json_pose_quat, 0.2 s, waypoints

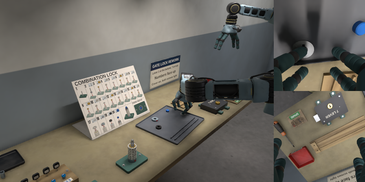R 471 -199 379, 0 0 -100, 44 90 0, 112, tips 19 -66 131, 19 66 131, -19 66 131, -19 -66 131. L 547 103 27, 17 -18 -97, 98 11 16, 36, tips 19 26 131, 19 -26 131, -19 -26 131, -19 26 131. Base. Camera -143 1153 660, 66 -64 -39, -69 -72 2
{"right": {"position": [0.471, -0.199, 0.379], "rotation": [0.001, -0.229, -0.974, 0.001], "gripper": 0.112, "thumb": [0.019, -0.066, 0.131], "index": [0.019, 0.066, 0.131], "middle": [-0.019, 0.066, 0.131], "ring": [-0.019, -0.066, 0.131]}, "left": {"position": [0.547, 0.103, 0.027], "rotation": [0.124, 0.666, 0.735, -0.007], "gripper": 0.036, "thumb": [0.019, 0.026, 0.131], "index": [0.019, -0.026, 0.131], "middle": [-0.019, -0.026, 0.131], "ring": [-0.019, 0.026, 0.131]}, "base": [0.000, 0.000, 0.000]}

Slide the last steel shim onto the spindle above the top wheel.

{"left": {"position": [0.548, 0.113, 0.026], "gripper": 0.037, "thumb": [0.019, 0.027, 0.131], "index": [0.019, -0.027, 0.131], "middle": [-0.019, -0.027, 0.131]}}
